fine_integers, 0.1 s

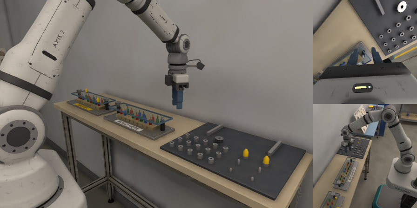R 603 87 122, 0 0 -100, -39 -92 0, 40. Base. Camera 48 -515 373, 58 76 -29, 80 -61 -1
60283,8674,12221,-30744,6310,-15,4028,0,0,0

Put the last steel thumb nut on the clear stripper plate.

61751,3359,12196,-31416,1838,15,4028,12,0,1
